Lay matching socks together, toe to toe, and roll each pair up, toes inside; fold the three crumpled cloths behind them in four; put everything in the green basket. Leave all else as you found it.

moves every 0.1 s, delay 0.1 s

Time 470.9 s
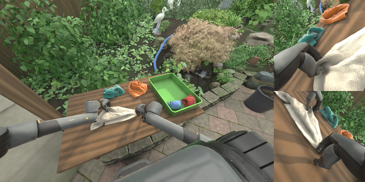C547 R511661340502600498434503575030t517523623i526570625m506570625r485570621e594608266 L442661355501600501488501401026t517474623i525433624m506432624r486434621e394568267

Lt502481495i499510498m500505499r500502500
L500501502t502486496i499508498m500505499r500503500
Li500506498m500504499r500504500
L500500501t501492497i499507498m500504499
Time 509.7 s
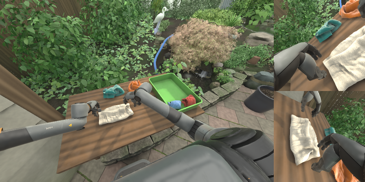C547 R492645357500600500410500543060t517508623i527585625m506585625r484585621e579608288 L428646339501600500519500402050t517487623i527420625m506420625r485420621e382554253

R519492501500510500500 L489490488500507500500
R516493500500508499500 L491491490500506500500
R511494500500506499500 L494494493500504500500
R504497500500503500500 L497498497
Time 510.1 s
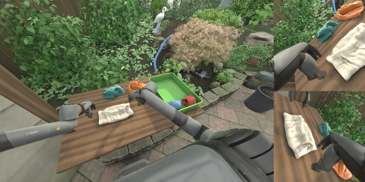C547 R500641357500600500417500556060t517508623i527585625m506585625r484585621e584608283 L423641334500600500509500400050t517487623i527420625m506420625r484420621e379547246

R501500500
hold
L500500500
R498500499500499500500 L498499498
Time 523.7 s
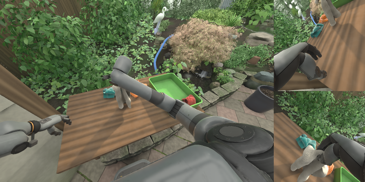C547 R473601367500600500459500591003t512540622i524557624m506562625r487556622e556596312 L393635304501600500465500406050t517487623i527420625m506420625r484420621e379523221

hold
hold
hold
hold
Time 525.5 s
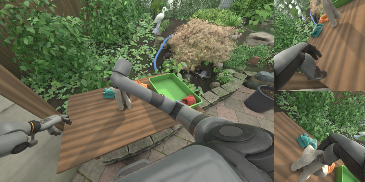C547 R473603364500600500460500592003t512540622i524557624m506562625r487556622e556597310 L393635304501600500465500406050t517487623i527420625m506420625r484420621e379523221

R502511488
R502512488500502500500
R502513488500502500500
R503514486501502500500
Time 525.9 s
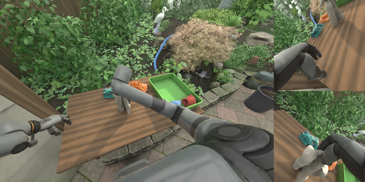C547 R474609359500600500463500593003t512540622i524557624m506562625r487556622e558600307 L393635304501600500465500406050t517487623i527420625m506420625r484420621e379523221

R503515485501502500500
R503516485501502501500
R504516485502502501500
R504517484502502501500
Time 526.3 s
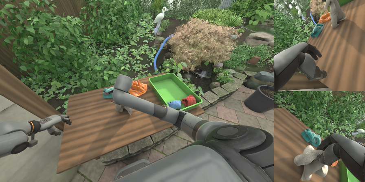C547 R475615353499600502465498594003t512540622i524557624m506562625r487556622e562604302 L393635304501600500465500406050t517487623i527420625m506420625r484420621e379523221

R504517484502501501500
R504517484502501501500
R504517484503501500500
R504517484503501501500
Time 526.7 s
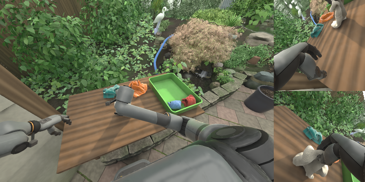C547 R476623346498600505467494594003t512540622i524557624m506562625r487556622e566608295 L393635304501600500465500406050t517487623i527420625m506420625r484420621e379523221

R505517484502500501500
R505517483502500501500
R505517483503500501500e514502487
R505516483504500501500e515501487
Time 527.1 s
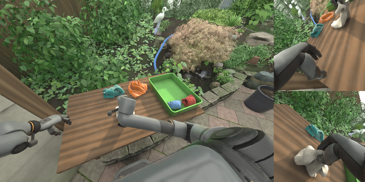C547 R478630339497599510467490594003t512540622i524557624m506562625r487556622e571610289 L393635304501600500465500406050t517487623i527420625m506420625r484420621e379523221

R505516484504500502500e514502486
R505517484503501502500
R504516484503500501500
R504515485504500501500
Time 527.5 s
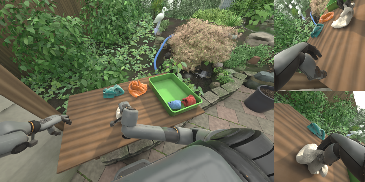C547 R480637332494599515468484593003t512541621i524557624m506562625r487556622e577611283 L393635304501600500465500406050t517487623i527420625m506420625r484420621e379523221

R504515485504500502500
R504514486504500502500
R504513487504500501500
R504514487504500501500
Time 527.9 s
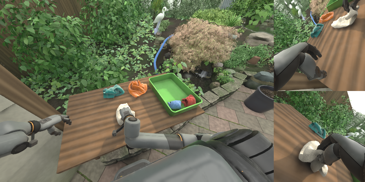C547 R482644326492597521468477592002t512541621i524557624m506562626r487556622e582612277 L393635304501600500465500406050t517487623i527420625m506420625r484420621e379523221

R503514488504501502500
R503513488503501502500e506499493
R503512489503500501500
R502511490504500501500
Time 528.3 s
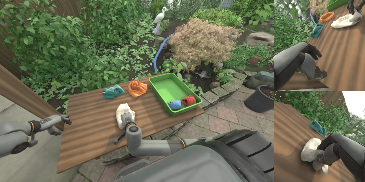C547 R483649320491596527469472591002t512541621i524557624m506562626r487556622e585612272 L393635304501600500465500406050t517487623i527420625m506420625r484420621e379523221

R502510490504500502500
R502509491
R502507494502500501500
R501504497
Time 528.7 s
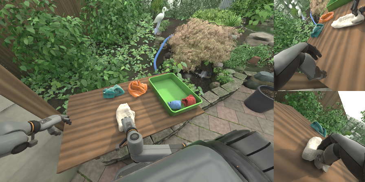C547 R484653317489594531469467589002t512541621i524557624m506562626r487556622e586611270 L393635304501600500465500406050t517487623i527420625m506420625r484420621e379523221

hold
hold
R500494503499500499500
R500487507497499499500
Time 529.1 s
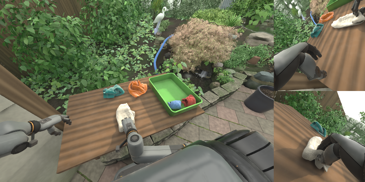C547 R484654316489594532469466589002t512541621i524557624m506562626r487556622e587611269 L393635304501600500465500406050t517487623i527420625m506420625r484420621e379523221

R500482511496499499500
R500479513495499498500
R500476513494499497500
R500474514494499498500e495498517
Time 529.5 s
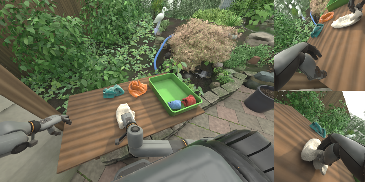C547 R484646321491596525467473590002t512541621i524557624m506562626r487555622e586611272 L393635304501600500465500406050t517487623i527420625m506420625r484420621e379523221

R500473515494499498500e494497519
R500473516494498497500
R501474515495498498500
R501476514496498498500
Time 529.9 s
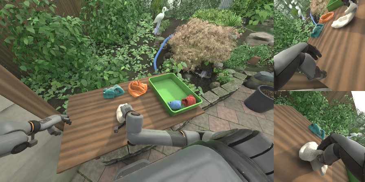C547 R484634327494598516464483592002t512541621i524557624m506562625r487555622e584610279 L393635304501600500465500406050t517487623i527420625m506420625r484420621e379522221

R502477513496498498500m500490496
R503477512496497498500
R504477513496496498500
R504478514496495498500
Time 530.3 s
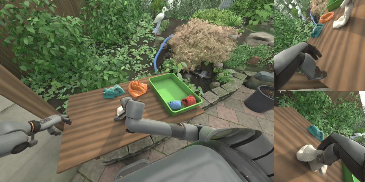C547 R485624333496599509460490591002t512541622i524557624m506562625r487555622e581608285 L393635304501600500465500406050t517487623i527420625m506420625r484420621e379523221

R504478514497494498500e500489518
R505478513497493498500
R506478513497492498500
R507480512497492498500
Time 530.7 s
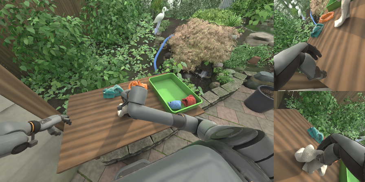C547 R487615338498600504451496587002t513540622i524557624m506562625r487555622e581604293 L393635304501600500465500406050t517487623i527420625m506420625r484420621e379523221

R507481511498491499500
R508482510498491499500
R509485509499491499500
R509488508499490499500
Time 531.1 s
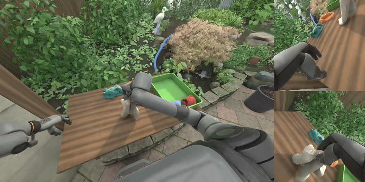C547 R491607343500600501440499580002t514540622i524557624m506561625r487555622e582600297 L393635304501600500465500406050t517487623i527420625m506420625r484420621e379523221

R511489507499489500500
R512490506500489500500
R514491506500488500500
R515492506500486500500
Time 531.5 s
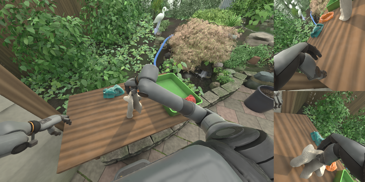C547 R495603346500600500427500568002t514540622i524558624m506561625r487555622e586597299 L393635304501600500465500406050t517487623i527420625m506420625r484420621e379523221

R516493507500485500500
R516493507500484500500
R516494507500484500500
R516494506500484500500
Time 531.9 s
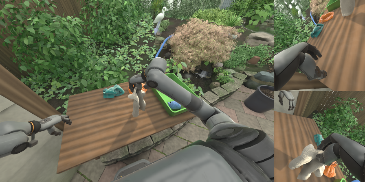C547 R502599349500600500413500550002t515540622i524558624m506561625r487554622e592593298 L393635304501600500465500406050t517487623i527420625m506420625r484420621e379523221

R515495506500483500500
R514496506500483500500
R513497506500484500500
R511498505499484500500
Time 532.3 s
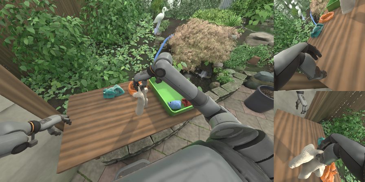C547 R509597352500600500404500527002t516541622i525558624m506560625r487554621e595590298 L393635304501600500465500406050t517487623i527420625m506420625r484420621e379523221

R510499505499483500500
R509501504500482500500
R508503504500482500500i499487495
R508505505500482499500
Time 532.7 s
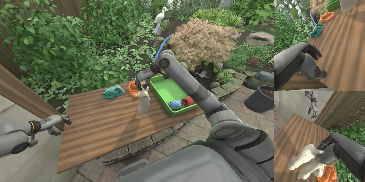C547 R513598353500600500400500501002t516541622i525558624m506560625r487554621e595588300 L393635304501600500465500406050t517487623i527420625m506420625r484420621e379523221

R507506505500483500500
R506507504500485500500
R504504502500491500500
hold
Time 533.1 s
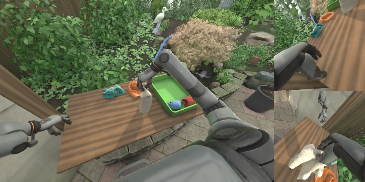C547 R516600355500600500403500477002t516541622i525558624m506560625r487554621e593586303 L393635304501600500465500406050t517487623i527420625m506420625r484420621e379523220

R500500499500499500500
hold
hold
R501503501500497500500
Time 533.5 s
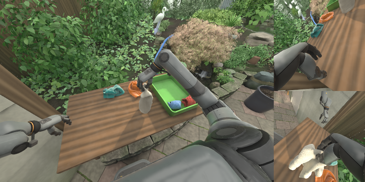C547 R516601355500600500403500476002t516541622i525558624m506560625r487554621e593586304 L393635304501600500465500406050t517487623i527420625m506420625r484420621e379523221

R501506502500494500500
R498507501500495500500
R494507499
R489506497500498500500
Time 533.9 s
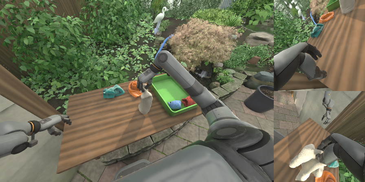C547 R516603356500600500405500470002t516541622i525558624m506560625r487554621e592586304 L393635304501600500465500406050t517487623i527420625m506420625r484420621e379523220

R485506495
R481507494
R478508493501499500500t503521491
R477508493
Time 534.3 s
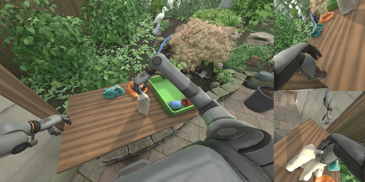C547 R508606353500600500405500468002t517541622i525558624m506560625r487554621e589588305 L393635304501600500465500406050t517487623i527420625m506420625r484420621e379523221

R476508493500499500500
R476508492
R477509492t503521491m500492496
R478509493
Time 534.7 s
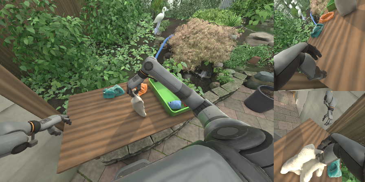C547 R498610350500600500406500467002t517541622i525558624m506560625r487554621e584590307 L393635304501600500465500406050t517487623i527420625m506420625r484420621e379523220

R480510494
R479511494
R478511493
R478512493
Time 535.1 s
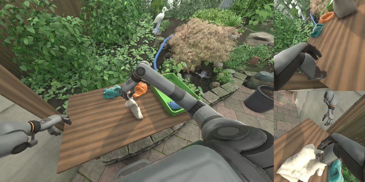C547 R488615348500600500406500467002t517541622i525559624m506560625r487554621e579592308 L393635304501600500465500406050t517487623i527420625m506420625r484420621e379523220

R478513493
R478513493
R477513493
R478513493
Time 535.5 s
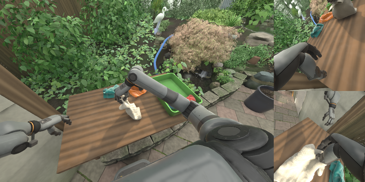C547 R479620345500600500406500467002t517541622i525559624m506560625r487554621e573595309 L393635304501600500465500406050t517487623i527420625m506420625r484420621e379523221

R479513493
R480514494
R480514494
R480514494
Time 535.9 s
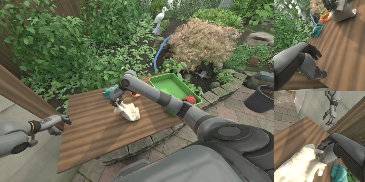C547 R469627342500600500406500467002t517541622i525559624m506560625r487554621e566597309 L393635304501600500465500406050t517487623i527420625m506420625r484420621e379523221

R480515495
R481516495
R481516494
R482515494
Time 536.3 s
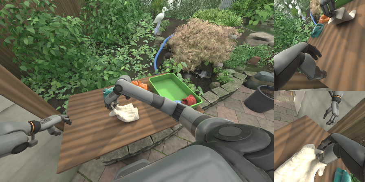C547 R461634340500600500406500467002t517541622i525559624m506560625r487554621e560598309 L393635304501600500465500406050t517487623i527420625m506420625r484420621e379523220

R482515495
R483515495
R484514495
R485514494
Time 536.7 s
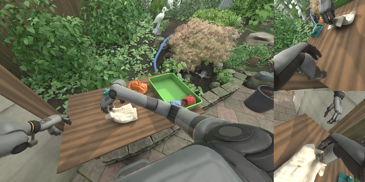C547 R453640337500600500406500467002t517541622i525559624m506560625r487554621e554599308 L393635304501600500465500406050t517487623i527420625m506420625r484420621e379523220

R486514494
R486514495
R486514495
R486514495
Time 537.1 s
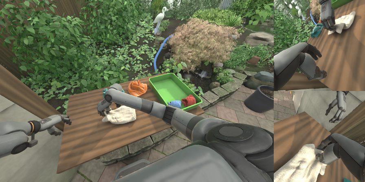C547 R446647335500600500406500467002t517541622i525559624m506560625r487554621e548600307 L393635304501600500465500406050t517487623i527420625m506420625r484420621e379523221

R487514495
R489512496
R490511497
R491509496
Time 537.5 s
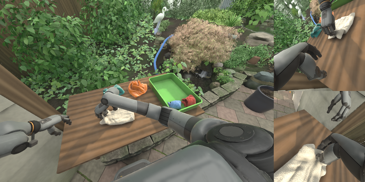C547 R441652333500600500406500467002t517541622i525559624m506560625r487554621e543601306 L393635304501600500465500406050t517487623i527420625m506420625r484420621e379523221

R493507497e495499501
R496504499e498498502
hold
hold
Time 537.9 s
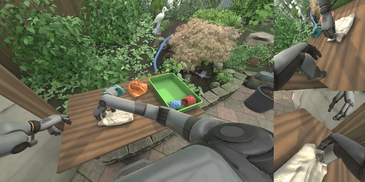C547 R439655333500600500406500467002t517541622i525559624m506560625r487554621e540600306 L393635304501600500465500406050t517487623i527420625m506420625r484420621e379523221

hold
R500503499500500501500
R499506499499500502500
R499509499499500502500
R499510500499500502500
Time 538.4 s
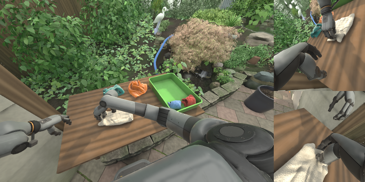C547 R438656332499600499406499467002t517541622i525559624m506560625r487554621e540601305 L393635304501600500465500406050t517487623i527420625m506420625r484420621e379523221

R498509500499500502500m500491496
R498507500500500502500
R499505499t502515494i499489496m500493497
R499504499t501502499i500496499m500497499r500504500
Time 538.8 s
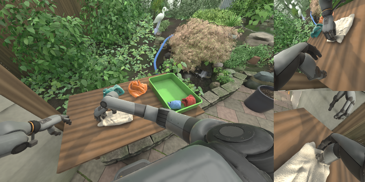C547 R437659332496600499406496467001t516541622i525559624m506560625r487554621e539602304 L393635304501600500465500406050t517487623i527420625m506420625r484420621e379523221

R498504499t500494501i500501500m500499499r499506500
R498504499t500492501i500502500m500501499r499506500
R498504498t501490501i500504500m500502499r500505500
R498503498500500499500t501491501m500503500
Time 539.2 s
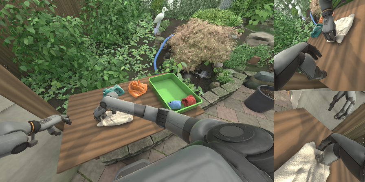C547 R436660332496600499406495467006t516537623i525560624m506560624r486559621e539602304 L393635304501600500465500406050t517487623i527420625m506420625r484420621e379523221

R498503499t501490501i500504500m500505500r500504500
R498502499t501491501i500503500r500504500
R498502499t501492501i500503500m500504500
R498502499t501492501i500503501m500504501r500504500
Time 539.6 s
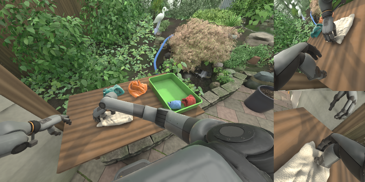C547 R435660331496600499406496467019t517528623i525564624m506564624r486564621e538601304 L393635304501600500465500406050t517487623i527420625m506420625r484420621e379523221

Rm500502501
R499502499500500499500t501493500i500503500m500503500r500504500
R498502499m500502500
R498502499i500503500m500502500r500502500
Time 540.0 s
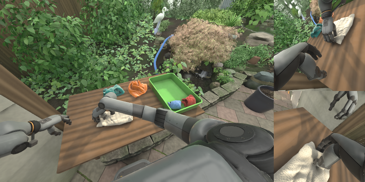C547 R434660331497600499406497467028t517522624i525567625m506568625r486568621e537601304 L393635304501600500465500406050t517487623i527420625m506420625r484420621e379523221

R498501499t500496500i500503500m500502500r500502500
R498501499500500499500t500496500i500504500m500504500r500503500
R498501499
R498501499t500496500i500504500m500504500r500504500
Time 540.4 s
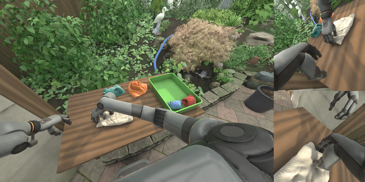C547 R433660331498600499406498467036t517518623i526571625m506570624r485571621e535601304 L393635304501600500465500406050t517487623i527420625m506420625r484420621e379523221

R498501499t500498501
R498501499t500497501i500503500m500503500r500504500
R498501500t501499501i500502500
R498501500500500499500t501498500i500503500m500503500r500503500
